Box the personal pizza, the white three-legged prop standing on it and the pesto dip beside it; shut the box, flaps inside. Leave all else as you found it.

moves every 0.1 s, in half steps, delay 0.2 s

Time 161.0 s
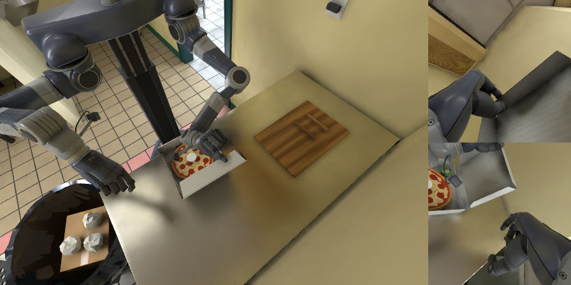C560 R423636296491597476594500466048t518507619i516592623m505548599r490539584l480537568e329602333 L503629311569493428504600494000t515461624i517451625m506455562r490457555l478458551e517640405

Rt500496499i501501500m500517500r501526500l497536498
Rr500512498l501514495 Lt504474487i505525486
Rl501507496 Lt504475487i505524486
Lt504474488i505525486
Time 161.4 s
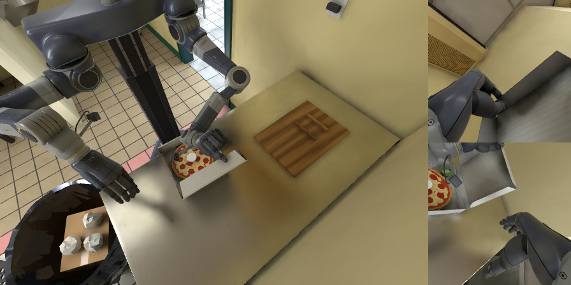C560 R424636296491597476594500466096t516489623i521604625m504601626r488598623l471594607e329602333 L503629311569493428504600494000t515461624i517451625m506455562r490457555l478458551e517640405

Rr500501500e508524491 Li505526486
Re517550485
Re521560483
Re521558485
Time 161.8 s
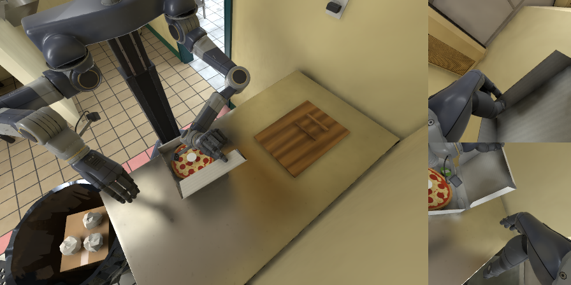C560 R423636296491597476594500466096t515488623i521606624m504607626r487606622l473601604e329604332 L503628311569493428504600494000t515461623i517450625m506455562r490457555l478458551e517640405

R494498509500502500500e513542494 L494494513502500500500
R484498524500506500500e497522508 L482484535506500503500
R478498531500508500500 L471478552507500505500
R483498526500506502500 L468480557509500506500t504475489i505528485
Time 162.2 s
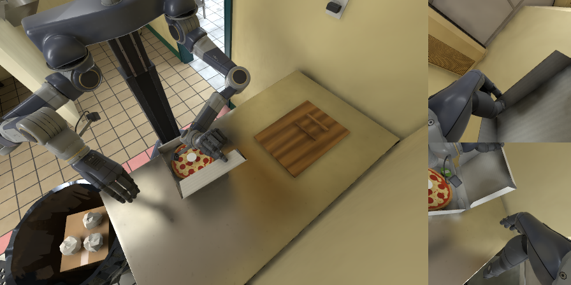C560 R423636296491597476594500466096t515488623i521606624m504607626r487607622l473601604e333616330 L503628312569494428504600495000t515460623i517450625m506455562r490457555l478458551e518640406

R491494515500504502500 L468484555509500506500
R497488506 L470486554509498506500
R502476502 L470490554509500506500e499526520
R504462503 L468494555509500506500e489548531
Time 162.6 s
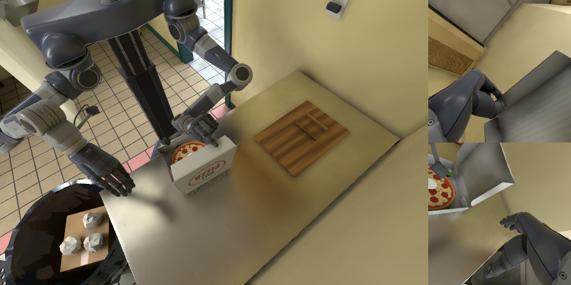C560 R419635301490597476592500461096t515488623i521606624m504607626r487607622l473601604e330617333 L495624323569502428499600502000t515461623i517450625m506455562r490457555l478458551e520641410

R507454507 L468494555509500506500e483550529
R514450513 L468496557509500506500e477548528
R527454519502506498500 L474500546506500503500e477544525
R548462529506516499500 L487500526502500502500e485524514
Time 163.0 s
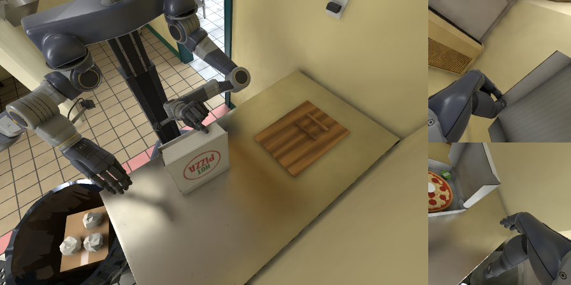C560 R420628301489597476592501461096t515488623i521606624m504607626r487607622l473601604e332612331 L488623335569511428494599510000t515461624i517451625m506455562r490457555l478458551e518649415

R563470535513526498500 L496498511
R572474539514530498500e583448454 L499498506500500500500
R576476544514530498500e604470451
R577474546514530498500e615482455
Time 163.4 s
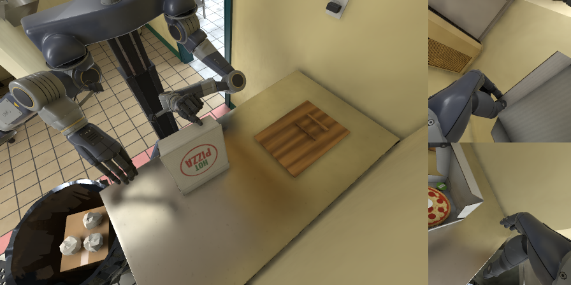C560 R427620305488597481589501454096t515488623i521606624m504607626r487607622l473601604e341600323 L484623341569515429492599513000t515461624i517451625m506455562r490457555l478458551e515655419

R576474544515532496500e618486466
R576476544515532496500
R573478545514530498500
R572480543514530498500
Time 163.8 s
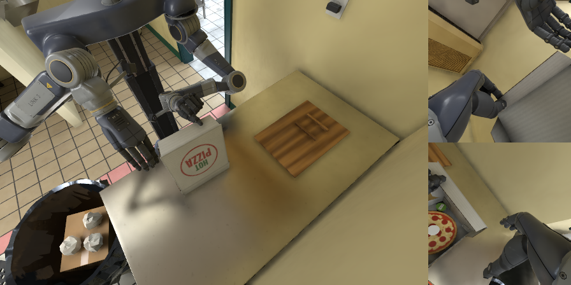C560 R446614316487599498573508432096t515488623i521606624m504607626r487607622l473601604e366595314 L484623341569515429492599513000t515461624i517451625m506455562r490457555l478458551e515655419

R562490539514528498500e570464508
R545510532511520498500e543478508
R525530523504510499500e524500502
R507548516e500506498 L498498502
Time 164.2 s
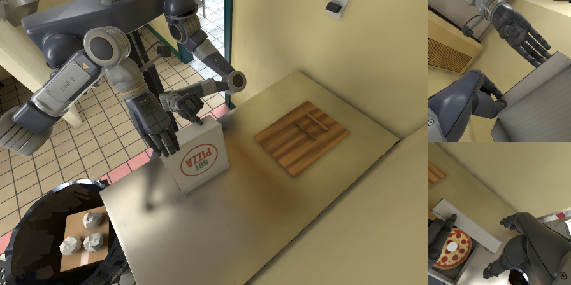C560 R461611325489599511558515420096t515488623i521606624m504607626r487607622l473601604e385587314 L485623341569515429492599513000t515461624i517451625m506455562r490457555l478458551e515655419

R498556512e486504498
R496560511500500498500e487516496
R498548510e495520495
R499524506
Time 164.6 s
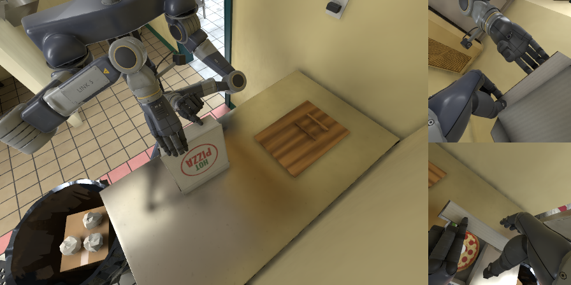C560 R466621329490598515552518417096t515488623i521606624m504607626r487607622l473601604e387586314 L485623341569515429492599513000t515461624i517451625m506455562r490457555l478458551e515655419

hold
hold
hold
hold
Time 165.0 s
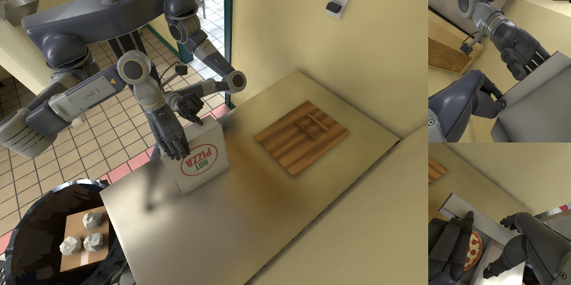C560 R466627330491598515552518417096t515488623i521606624m504607626r487607622l473601604e386589314 L485623341569515429492599513000t515461624i517451625m506455562r490457555l478458551e515655419

hold
L496498501
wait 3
Lt502485494i502515493
R499500506 L497498504t500499500i500502500
Lt500501500i499499500
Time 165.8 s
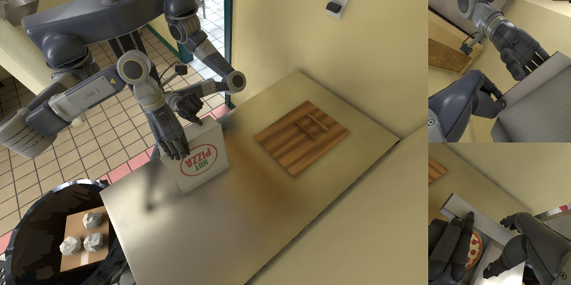C560 R466627330491598515552518417096t515488623i521606624m504607626r487607622l473601604e386589314 L484623341569515429492599513000t515461624i517451625m506455562r490457555l478458551e514655418

L497498506t499503500i498498500
R497500504 L497498508t500503499i499495500
R499500506 L496498513t500505500i498487501m500501502r500501502l500501501
L488496532t500515500i498477500m500501506r500502504l500502504e488524520
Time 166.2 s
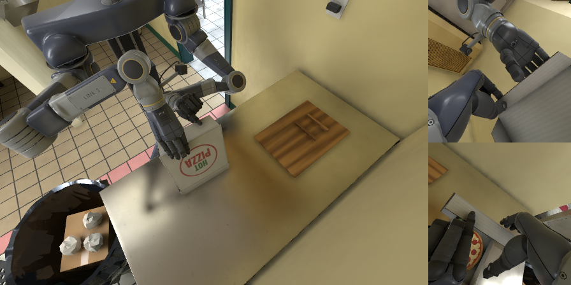C560 R466627331491598515552518417096t515488623i521606624m504607626r487607622l473601604e386589314 L484623341569515429492599513000t515465624i517450625m506455562r490457555l478458551e514655418

L487494553t500521500i499474498m500500507r500504505l501503504e486532534
L514496561t500521500i499477499m500500506r500502506l501501505e515510551
L548502561t500512500m500500506r500500503e549484571
L573506559r500500502l500500503e566464589
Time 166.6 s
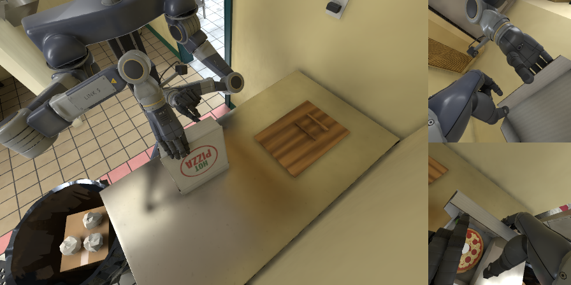C560 R466628331491598515552518417096t515488623i521606624m504607626r487607622l473601604e386589314 L482623348569515429492599513021t515479624i516429625m506456568r490459559l478460554e513659422

L582508555502500500500r500500502e566450597
L582510532505502505500m500500501l500500502e559440593
L583510504510506510500r500500502
L581512476516512513500r500500502
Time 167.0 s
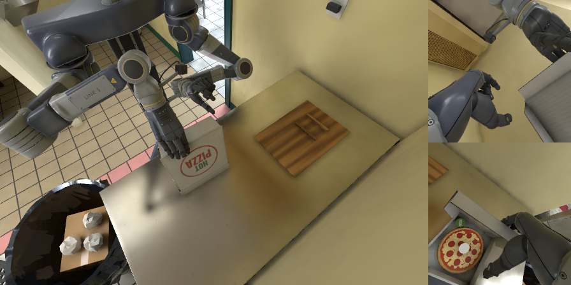C560 R466628331491598515552518417096t515488623i521606624m504607626r487607622l473601604e386589314 L494623359568515429492599513040t515491624i515416625m506456573r490460563l478461558e525652441

L581514455519514518500
L581514445521514518500
L577516444519516518500e521438530
R495500503 L567518451519518520500e519436521
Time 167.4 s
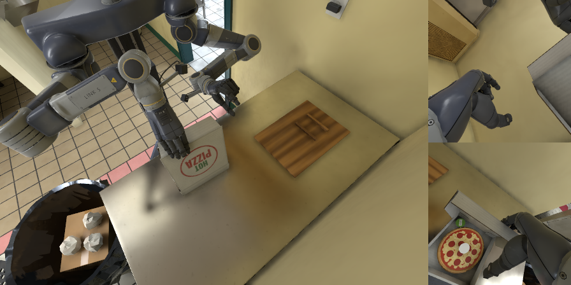C560 R466628331491598515552518417096t515488623i521606624m504607626r487607622l473601604e386589314 L512627358562527426485596523040t515491624i515416625m506456574r490460566l478461559e534638458

R495500507 L554520461519518520500
R492500511 L535522472519520520500
R491502517 L522526479519522520500
R491502519i501500500 L515530484519524520500
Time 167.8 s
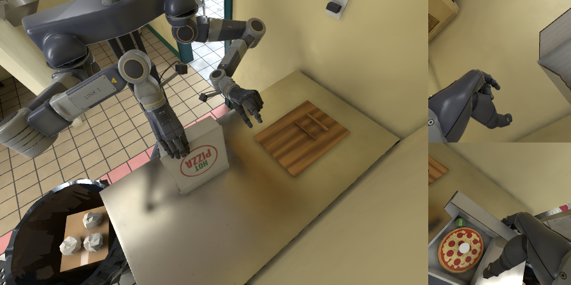C560 R465628332491598515552518417096t515488623i521606624m504607626r487607622l473601604e386589314 L529633345545548425474588541040t515491624i515416625m506456574r490460566l478461559e537625464

R491502517 L510532488519524521500
R491504517 L510532490519522521500
R489504516 L510532488519522521500
R489504516 L510532488519522521500
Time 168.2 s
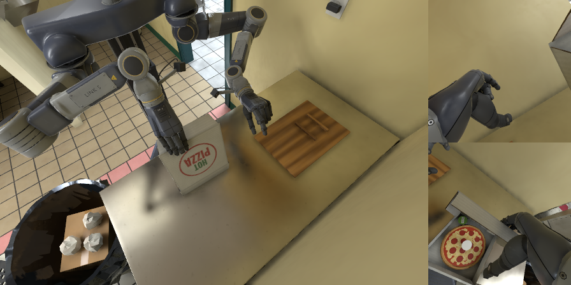C560 R464628335491598515552517417096t515488623i521606624m504607626r487607622l473601604e386589314 L533640342522565427470576558040t515491624i515416625m506456574r490460566l478461559e538616468

R491504517 L508532489519522520500
R491504517 L506532491517522519500
R491504517 L501534492517522521500
R491506519 L499534494519522521500
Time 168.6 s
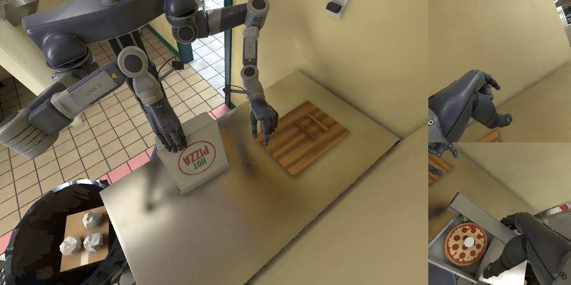C560 R462630338491598515552517417096t515488623i522606624m504607626r487607622l473601604e386590314 L535648339499576435470562573040t515491624i515416625m506456574r490460566l478461559e539607466

R490508521 L495532495521520522500
R488510520 L492532499520516524500e503476458
R488512520e502498500 L487532502520514524500e503488462
R488516522m500499499 L483534503520514524500
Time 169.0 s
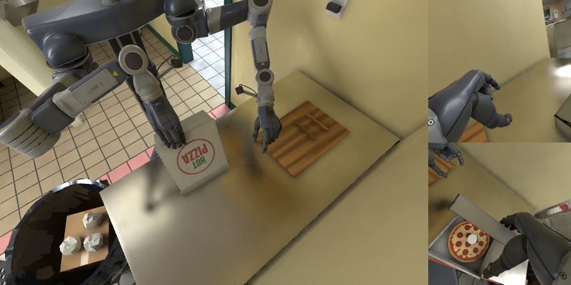C560 R461631342491598515553517417096t515488623i522606624m504607626r487607622l473601604e387590314 L534656338476582448474546585040t515491624i515416625m506456574r490460566l478461559e540600459

R490516523 L481534505520514524500
R490516523 L479534506520514524500
R490516523 L479532506522514524500
R490516525e505486505 L477534506522514526500
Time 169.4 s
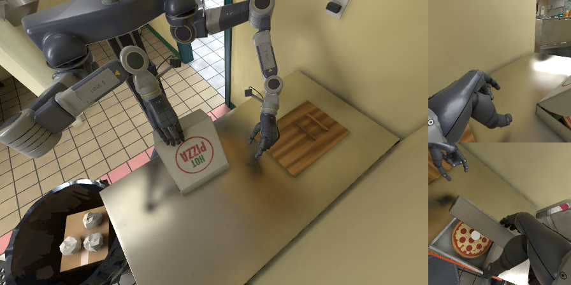C560 R459635347491598515552517417096t515488623i522606624m504606625r487607622l473601604e388590314 L530664339455582465477527593040t515491624i515416625m506456574r490460566l478461559e541598451

R490516525m501499501e501470508 L475534506520512524500
R490520523e501482504 L471532503517512521500
R492526523498500500500m500500501 L466530498513510517500
R494536521i499500500 L457528492508504510500
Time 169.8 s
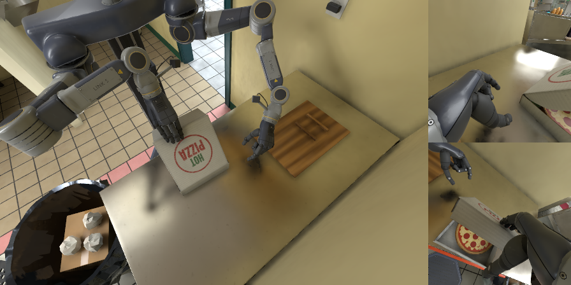C560 R457638352490598515552517417096t515488623i522606624m504606625r487607622l473601604e389587314 L524672340436575483484508598040t515491624i515416625m506456574r490460566l478461559e540600441

R496542522498500498500 L447526487
R496544522496500497500 L444524484
R494542521496500497500 L448522485
R496526513 L469512493
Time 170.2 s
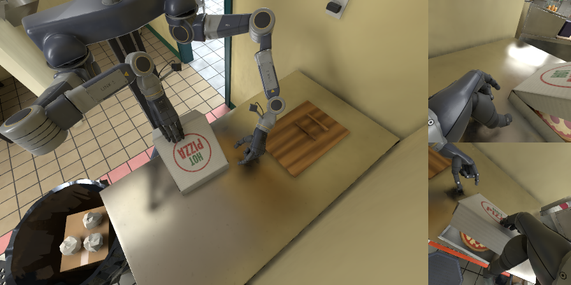C560 R456646356491599513552516416096t515488623i521606624m504607626r487607622l473601604e393589315 L515678339429570491487500599040t515491624i515416625m506456574r490460566l478461559e540604435

L488502498
Rm500499499
L498498502
hold
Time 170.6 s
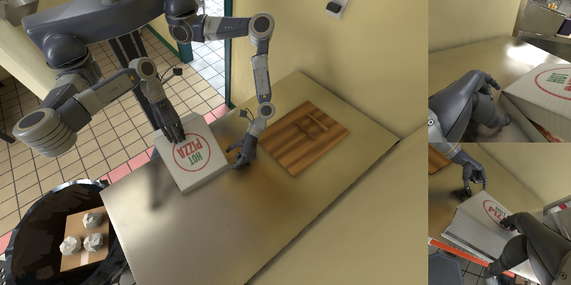C560 R455652359492599512553514416096t515488623i521606624m504607626r487607622l473601604e397591315 L508682337430571491487500599040t515491624i515416625m506456574r490460566l478461559e539606433

Rm500500501
Rm500500501
R498500500
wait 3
R495510515487500492500t500509501i500492501m500492499r500492500l500495503e529486511 L496500499500502500500
R495518528474500485500i500488501m500488499r500488500 L492500499
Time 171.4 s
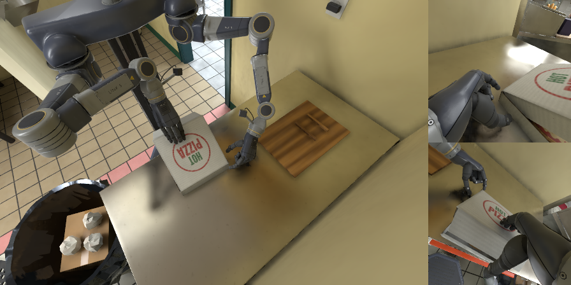C560 R456652359492599512553514416096t515488623i521606624m504606626r487607622l473601604e396591315 L508682337430571491487500599040t515491624i515416625m506456574r490460566l478461559e539606433

R498520534469500482500t500508501i500493501m500490500 L490500498
R498522534469502480500t500502500m500499500e603482548 L490500498
R497526530473502481500t500507501i500497501m500499501r500495500l500496502e601476560 L490502500500502500500
R498528524474500483500t500509501i500495500r500499500l500499500e596484567 L489500502
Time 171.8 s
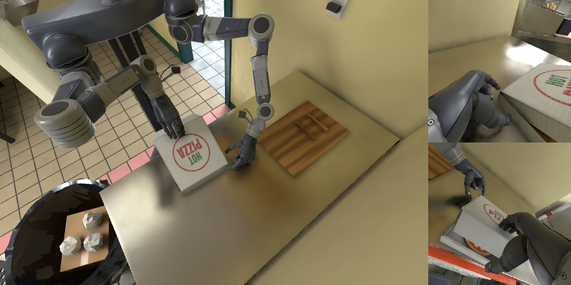C560 R456656363503600493553492415083t515497624i521597625m504595625r487595622l473596606e409589319 L507682336430571492488500599040t515491624i515416625m506456574r490460566l478461559e539606432

R495532515480500488500r500497500l500497501e579498562 L491500503
R495536507483500491500t500505500i500497500m500498500r500497500l500498501e559518545 L491498505
R495536503487500492500t500494499i501502499m500500499r500502500l500501500e545532534 L491498507
R498534500491500494500l500503499e530532524 L493500505
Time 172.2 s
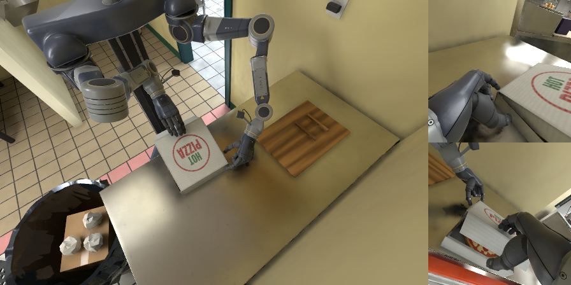C560 R456663367515596476550471418073t515506625i520592626m504595626r487592622l473593608e430586334 L505682336429570492489500599040t515491624i515416625m506456574r490460566l478461559e539606431

R498532498491500494500i501503500e525532519 L495500505
R498528498493500495500e520528516 L495498505
R498516500496500497500
Ri499499500
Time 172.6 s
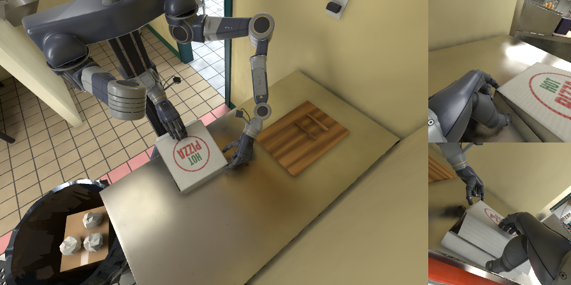C560 R456671366520593468549463421080t515500624i521595625m504595625r487594622l472595607e439593340 L504682337430571492489500599040t515491624i515415625m506456574r490460566l478461559e539606432

Rm500500501
R498500500
hold
Li501502500
hold
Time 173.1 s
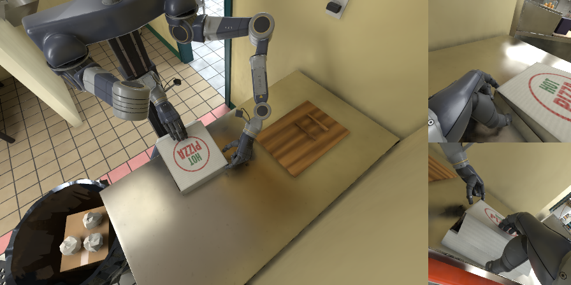C560 R456672366520592467549462422080t515499624i521595625m504595625r487595622l472596607e440595341 L504682338430571492489500599040t515491624i515415625m506456574r490460566l478461559e539606432

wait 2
R504498490494500497500
R510498477491500494500 L496498501
R515500472 Li500502501
R513502472
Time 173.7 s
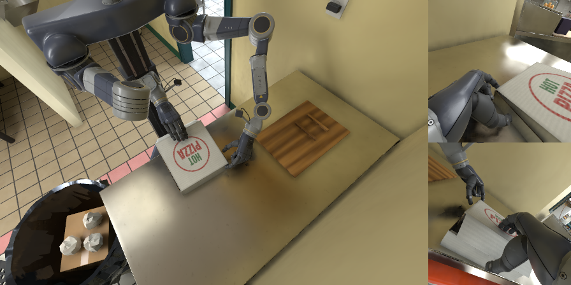C560 R456672366520592467548461422080t515499624i521595625m504595626r487595622l472596607e440595341 L504682338430571492489500599040t515491624i515415625m506456574r490460566l478461559e539606432

R513502474506500503500e470472473
R513506474515500509500e457460466 Li500504500
R512510478522500512500t500505501i501499500m500498500e444466458 L494500501
R507514485526500515500t501506501i501498501e436482448 Li501506500
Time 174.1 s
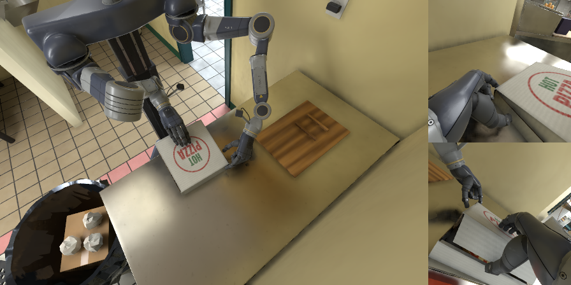C560 R460672360522591464548458423083t515496624i521595625m504595626r487595622l472596607e436592338 L504682338430571492489500599041t515491624i515414626m506456574r490460566l478461559e539606432

R501514494528500517500t501507502e436500448
R496510501526500515500t501507501i500499500e446502462 Li501505500
R495506505517500509500m501499500e469500480
Rm500498500r500495500l500496502
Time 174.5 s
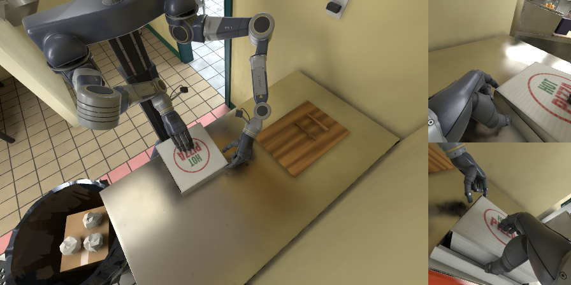C560 R462674356513597478551475418083t515496624i521594626m504595625r487595622l472596607e425588328 L504682337430571492489500599040t515491624i514415626m506456574r490460566l478461559e539606432

Rt500508501i500498501m500496500
Rt500510501i500497501
Rt500506501i500499500m500497500 Li501503500
R492502509504500503500
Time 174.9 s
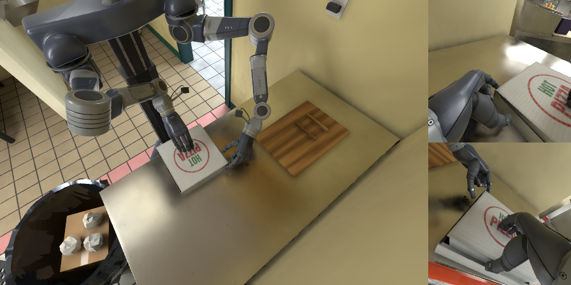C560 R462676357507599487552485416080t515499624i521594626m504595625r487591622l472593608e421587326 L504682337430571492489500599040t515491624i515416626m506456574r490460566l478461559e539606433

R489502514509500506500i500499500
R490508512519500509500t500505500i500498500m500496500r500499500l500499500
R493512507522500512500t500502500m500499500r500505500l500504498
R495506503515500509500t500494499i500502500m500501501
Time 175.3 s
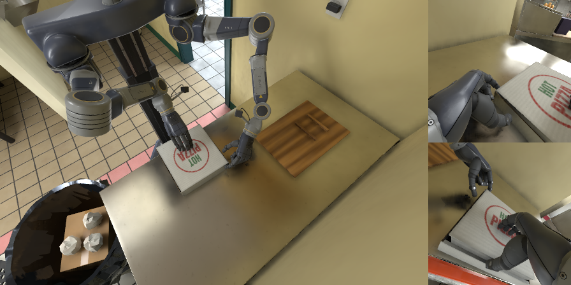C560 R461676359505599490552489415074t515504625i521593626m504594625r487590622l472592608e420588325 L504682337430571492489500599039t515491624i515417625m506456574r490460566l478461559e539606432

R498500502m500502501l500502499 Li501501499
Rm500502500 Li501500499
hold
Li500500501
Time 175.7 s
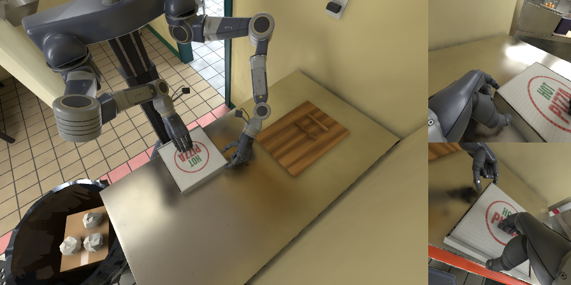C560 R460677360499600501553501415077t515501625i521593626m504594626r487594622l472595607e416588322 L504682337430571492489500599039t515491624i515418625m506456574r490460566l478461559e539606433

Re492520490 L498498500
Rm500499500e483544481 Li499500501
Re479552478
Re479560482 Li500499500
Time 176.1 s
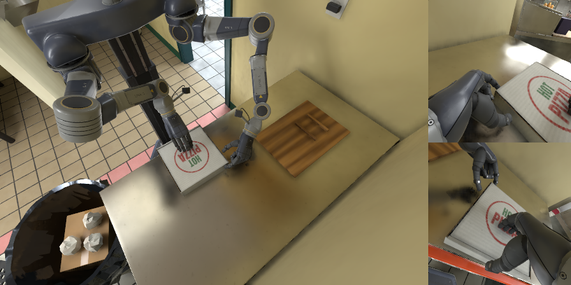C560 R460677360499600501553501415080t515499624i521594626m504595625r487595622l472594607e415590322 L504682338429571492489500599039t515491624i516417625m506456574r490460566l478461559e539606432

R498496502t500495500i500506500m500505500r500506500l500504499e478554484 L504498501t500505500i500494500
R496482499t500489499i500510499m500512500r500512500l500509496 L523492494t500514500i500486500
R490462496500500500500l500508496 L546482492t500514500i500486500
R478446484t500494499i500506499l500506497 L565470509
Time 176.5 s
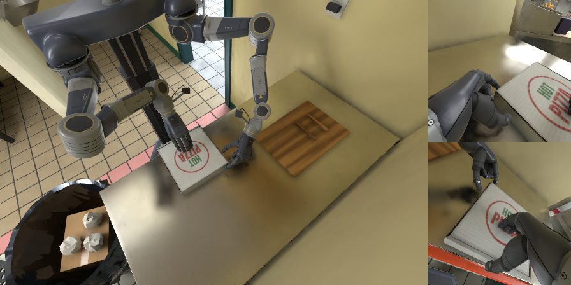C560 R460677360499600501553502415083t515498624i521596626m504595625r487596622l472595607e411602318 L504682337430571493489500599041t515492624i515415626m506456574r490460566l478461559e539606432

R466440472 L575460525
R454448460500494500500 L560456531
R444460450500490500500 L538458529
R434472438500486500500 L518460525
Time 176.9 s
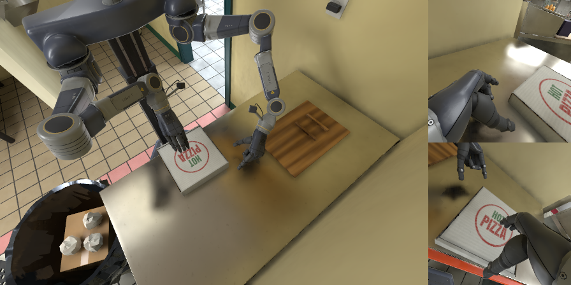C560 R456666356499600501553502415096t515488623i521605624m504606625r487606622l472603603e401596315 L518676339430571492489500599062t515506624i515401626m506456574r490460566l478461559e540603435

R429480429500482500500 L504462525
R427482427500482498500e302520543 L500462524
R427482427498482498500e311526569 L502462525
R427482427498482500500 L501462527
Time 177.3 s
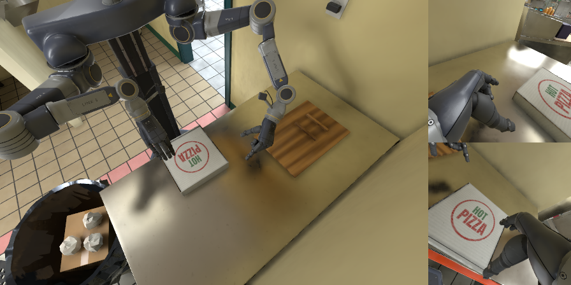C560 R443660343499600501562502421096t515488623i521604625m504606625r487606622l472604603e367591315 L524668345430571492489500599062t515506624i515401626m506456574r490460566l478461559e540597441

R434482434498484500500 L502466525
R462490461498490498500 L502480514500500500500
hold
R500500498
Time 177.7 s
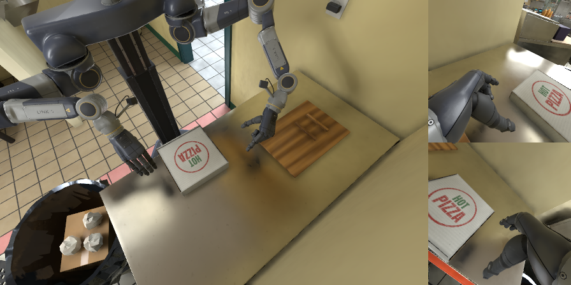C560 R427656327500600500572500430096t515488623i521604625m504606625r487606622l472604603e331594333 L524660350430571492489500599062t515506624i515401626m506456574r490460566l478461559e539590446

hold
hold
hold
R495500505 L499498504
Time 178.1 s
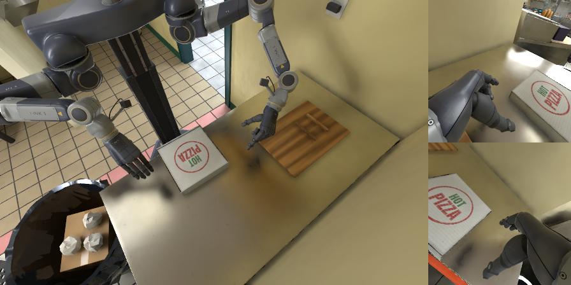C560 R427656325500600500573500431096t515488623i521604625m504606625r487606622l472604603e328594335 L525659350430571492489500599062t515506624i515401626m506456574r490460566l478461559e539590447

R497500506500500502500 L499498504
hold
R500500502
hold
